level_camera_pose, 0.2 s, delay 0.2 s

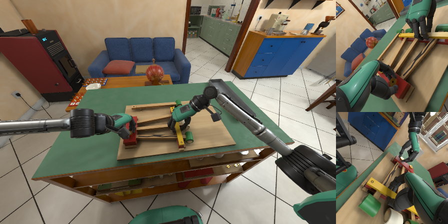R 57 431 318, -5 100 -1, -99 -5 -15, 17, tips 15 32 123, 23 64 125, 7 64 125, -10 43 56, -22 42 51. L -162 417 283, 3 100 3, -30 4 -95, 18, tips 15 -30 124, 24 -62 125, 6 -65 125, -10 -42 56, -22 -42 51. Base. Head -8 37. Camera 484, 1 71 71, 100 -2 0
R514608330495600499401495485017t500500500i500500500m500500500r500500500l500500500 L460604321503600503470504405018t500500500i500500500m500500500r500500500l500500500 B500500500 E500500

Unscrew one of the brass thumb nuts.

R514608330495600499401495485003t502511497i500494499m500494498 L460604321499600503557504418004t502486496i498507497m500508497r500501501
